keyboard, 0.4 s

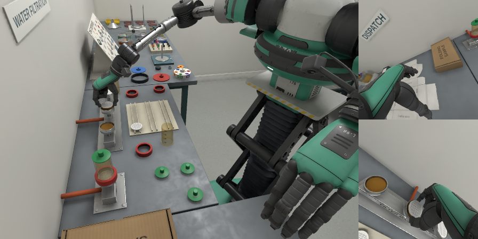R -275 492 751, -2 100 0, -96 -2 -27, 27, tips 15 16 125, 15 73 125, 6 43 71, -10 40 63, -21 40 57. L 190 298 207, 0 100 -1, 82 1 57, 96, tips 15 12 123, 21 -106 124, 4 -106 125, -13 -107 122, -28 -104 102. Camera 585, 2 60 80, 100 -3 0

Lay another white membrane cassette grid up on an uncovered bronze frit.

R> r1 z2 thumb 0 -4 1 index -1 5 1
